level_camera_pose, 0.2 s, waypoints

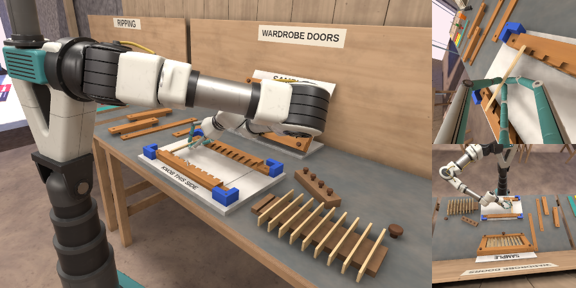R -95 483 1039, -52 64 56, 44 76 -47, 5, tips 0 -10 200, 7 4 199, -7 5 199. Base. Camera 549, 0 42 91, 100 0 0
R476621510448564556544576453005t500500500i500500500m500500500 B500500500

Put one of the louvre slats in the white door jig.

R476621510447565555543576452000t500506498i499496499m502496499
